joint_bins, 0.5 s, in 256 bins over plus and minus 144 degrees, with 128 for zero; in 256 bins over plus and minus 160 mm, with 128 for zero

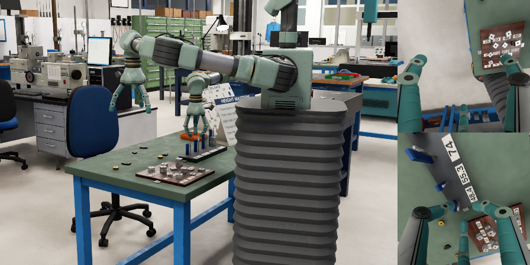R joints 78 57 -91 113 -131 99 101, 441 -294 116, 0 0 -100, -26 96 0, 39, tips 0 -28 147, 24 13 146, -24 14 146. L joints 103 26 -95 78 -117 114 -76, 574 150 302, 0 0 -100, 0 -100 0, 142, tips 0 82 147, 71 -41 147, -71 -41 147. Torso joints 430. Base. Camera -39 1744 582, 22 -95 -22, -97 -22 1

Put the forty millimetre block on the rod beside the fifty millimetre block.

127 113 127 122 126 129 134 71 128 128 128 128 128 128 128 128 128 128 128 128 128 128 128 128 255 128 128 128 128 128 128 128 128 128 128 128 128 128
